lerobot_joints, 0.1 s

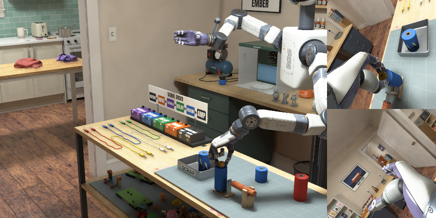R joints 122 55 -126 124 -19 -45 -151, 599 -117 568, 50 87 7, 85 -50 14, 96, tips 15 -12 123, 21 106 124, 4 106 125, -13 107 122, -28 104 102. L joints 10 49 0 90 62 -66 -23, 536 447 138, -1 1 -100, -93 36 1, 20, tips 16 -30 124, 23 -64 125, 6 -65 125, -10 -40 57, -22 -41 52. Torso joints 808. Base. Camera 884 2024 827, -7 -96 -28, -100 8 -1
{"right_j1.pos": 122.5, "right_j2.pos": 55.0, "right_j3.pos": -125.6, "right_j4.pos": 123.7, "right_j5.pos": -19.1, "right_j6.pos": -45.1, "right_j7.pos": -150.8, "right_grip.pos": 100, "right_thumb_x.pos": 14.9, "right_thumb_y.pos": -12.0, "right_thumb_z.pos": 123.1, "right_index_x.pos": 21.1, "right_index_y.pos": 105.6, "right_index_z.pos": 124.2, "right_middle_x.pos": 3.9, "right_middle_y.pos": 106.3, "right_middle_z.pos": 125.3, "right_ring_x.pos": -12.5, "right_ring_y.pos": 106.7, "right_ring_z.pos": 121.6, "right_little_x.pos": -28.1, "right_little_y.pos": 104.4, "right_little_z.pos": 102.2, "left_j1.pos": 10.1, "left_j2.pos": 48.7, "left_j3.pos": 0.1, "left_j4.pos": 89.9, "left_j5.pos": 61.8, "left_j6.pos": -66.2, "left_j7.pos": -22.7, "left_grip.pos": 21, "left_thumb_x.pos": 16.4, "left_thumb_y.pos": -29.6, "left_thumb_z.pos": 123.8, "left_index_x.pos": 23.4, "left_index_y.pos": -64.0, "left_index_z.pos": 124.8, "left_middle_x.pos": 6.1, "left_middle_y.pos": -65.3, "left_middle_z.pos": 125.0, "left_ring_x.pos": -9.7, "left_ring_y.pos": -40.5, "left_ring_z.pos": 57.4, "left_little_x.pos": -21.6, "left_little_y.pos": -40.8, "left_little_z.pos": 52.3, "t1.pos": 808.4, "forward.pos": 0.0, "left.pos": 0.0, "turn_left.pos": 0.0}

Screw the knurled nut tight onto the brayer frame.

{"right_j1.pos": 122.4, "right_j2.pos": 54.9, "right_j3.pos": -125.6, "right_j4.pos": 123.6, "right_j5.pos": -19.1, "right_j6.pos": -45.1, "right_j7.pos": -150.8, "right_grip.pos": 100, "right_thumb_x.pos": 14.9, "right_thumb_y.pos": -12.0, "right_thumb_z.pos": 123.1, "right_index_x.pos": 21.1, "right_index_y.pos": 105.6, "right_index_z.pos": 124.2, "right_middle_x.pos": 3.9, "right_middle_y.pos": 106.3, "right_middle_z.pos": 125.3, "right_ring_x.pos": -12.6, "right_ring_y.pos": 106.7, "right_ring_z.pos": 121.6, "right_little_x.pos": -28.1, "right_little_y.pos": 104.3, "right_little_z.pos": 102.2, "left_j1.pos": 21.4, "left_j2.pos": 49.5, "left_j3.pos": -6.2, "left_j4.pos": 74.8, "left_j5.pos": 80.1, "left_j6.pos": -77.6, "left_j7.pos": -60.0, "left_grip.pos": 5, "left_thumb_x.pos": 14.4, "left_thumb_y.pos": -42.4, "left_thumb_z.pos": 119.8, "left_index_x.pos": 23.1, "left_index_y.pos": -58.3, "left_index_z.pos": 122.8, "left_middle_x.pos": 6.0, "left_middle_y.pos": -57.4, "left_middle_z.pos": 122.1, "left_ring_x.pos": -9.8, "left_ring_y.pos": -40.7, "left_ring_z.pos": 56.8, "left_little_x.pos": -21.4, "left_little_y.pos": -41.0, "left_little_z.pos": 51.6, "t1.pos": 808.4, "forward.pos": 0.0, "left.pos": 0.0, "turn_left.pos": 0.0}
